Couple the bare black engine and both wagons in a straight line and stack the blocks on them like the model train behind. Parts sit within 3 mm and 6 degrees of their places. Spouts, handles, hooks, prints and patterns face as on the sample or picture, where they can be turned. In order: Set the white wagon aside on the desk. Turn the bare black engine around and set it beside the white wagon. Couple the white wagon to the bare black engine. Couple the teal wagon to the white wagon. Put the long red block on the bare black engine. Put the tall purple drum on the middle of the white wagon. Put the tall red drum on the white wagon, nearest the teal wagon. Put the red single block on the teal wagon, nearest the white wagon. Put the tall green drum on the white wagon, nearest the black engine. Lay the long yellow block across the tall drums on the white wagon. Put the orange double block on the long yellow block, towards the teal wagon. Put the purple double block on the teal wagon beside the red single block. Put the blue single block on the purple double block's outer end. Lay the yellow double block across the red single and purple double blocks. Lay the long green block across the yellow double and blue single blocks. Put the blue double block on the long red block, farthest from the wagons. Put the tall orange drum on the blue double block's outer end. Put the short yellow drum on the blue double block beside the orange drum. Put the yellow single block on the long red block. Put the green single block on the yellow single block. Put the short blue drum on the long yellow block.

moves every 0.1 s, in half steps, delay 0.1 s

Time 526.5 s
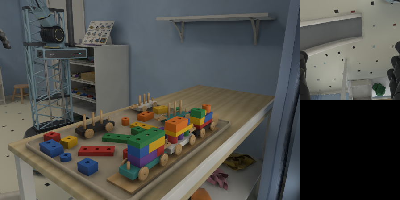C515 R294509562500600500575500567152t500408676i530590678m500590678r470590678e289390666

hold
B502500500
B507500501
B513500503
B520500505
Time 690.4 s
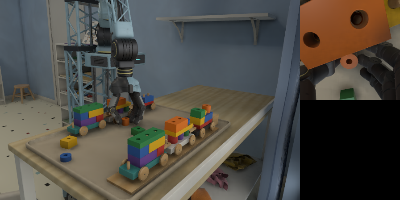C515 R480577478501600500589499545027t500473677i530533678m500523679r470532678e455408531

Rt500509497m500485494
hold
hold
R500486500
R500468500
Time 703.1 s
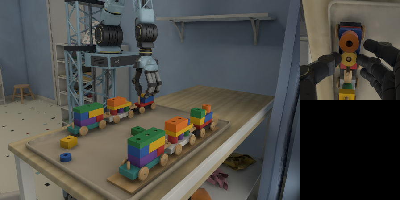C515 R498560527499600501579502438026t500472677i530532678m500521678r470533678e476386569

Rt500506498m500499500
R500498500t500502500m500499500
Rt500499500m500499500
Ri500501500m500499499r500501500
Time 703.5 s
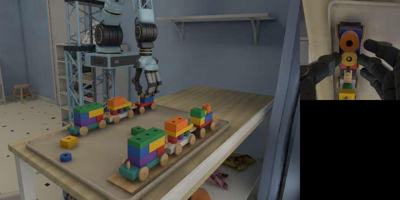C515 R498560527499600501579502438028t500472677i530532678m500523679r470533678e476386569

Rt500499500i500502500m500500499r500502500
R500498500t500499500
R498488499t500497500i500504500m500503500r500504500
R496476494t500491499i500507500m500509500r500507500
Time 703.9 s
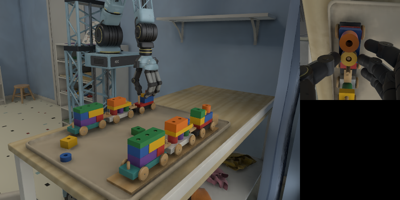C515 R498558527499600501579501438032t500469678i530535678m500524678r470536678e475385570

R482464472500504500500t500489499i500510500m500514500r500509500
R467462446500510500500t500492499
R450470416500524500500t500496499i500504500r500503500
R440484399500536500500i500500501
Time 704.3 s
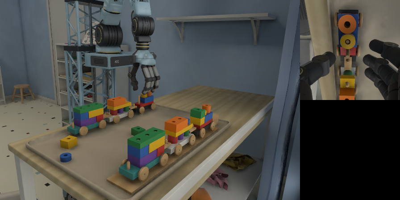C515 R492552517499600501573501432053t500460677i530543678m500537678r470543678e470383571

R434494392500542500500i500498500r500498500
R433500391500544500500i500497500
R433500391498546499500i500497500r500497500
R433500391497544501500i500497500r500497500
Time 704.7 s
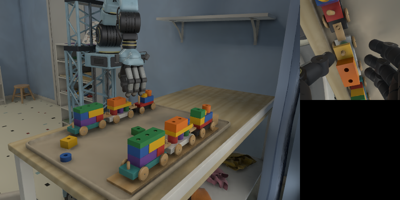C515 R476551491500600501545501411054t500460676i530541678m500537678r470541678e467388560

R434500392497544501500i500497500r500497500
R434500392497544501500i500497500e501536444
R433500391497546501500r500498500e501540444
R434500392497544501500e497542442
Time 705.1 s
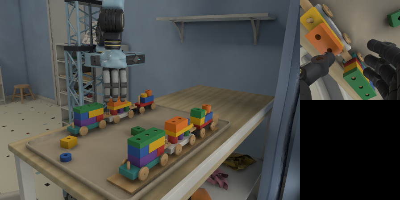C515 R463551469500600501513501401054t500460676i530538678m500537678r470538678e466396548

R434500392497544501500e494546440
R434502392496544500500e494548440
R434504392496546500500
R435508395497544501500
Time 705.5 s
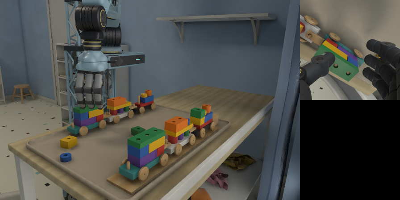C515 R451551449500600500485500401054t500460676i530538678m500537678r470538678e465406535

R437526400497542501500
R444546409497538501500
R460568432497524501500
R475578458497512501500
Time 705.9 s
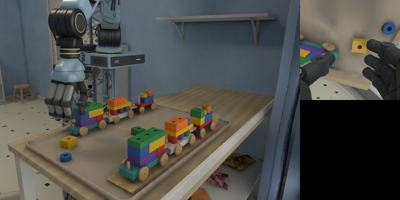C515 R440560430499600500460500408054t500460676i530538678m500538678r470538678e462422520

R488566482
R496542494
R500518500
R502506501498500499500
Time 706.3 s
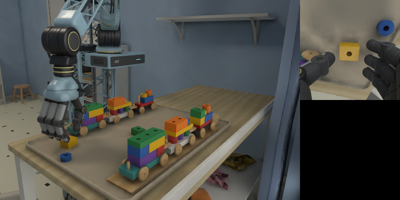C515 R438570427499600499459499409054t500460676i530538678m500538678r470538678e461429515

hold
R501500503
R501502503
R501514503
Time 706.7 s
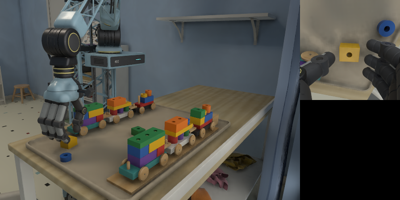C515 R438570428499600499458499409054t500460676i530538678m500538678r470538678e461429515

R500526500
R500534500
R500530500
R499518502
